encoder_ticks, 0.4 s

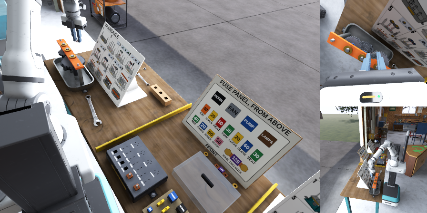R joints 27 33 88 0 58 -165, 584 -262 214, 0 1 -100, -67 -74 0, 16. Torso joints 578. Base. Camera -467 -102 774, 56 -42 -71, -49 -86 13
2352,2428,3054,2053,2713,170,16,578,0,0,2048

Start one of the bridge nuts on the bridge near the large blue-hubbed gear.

2353,2428,3054,2053,2713,169,0,578,62,-1,2088
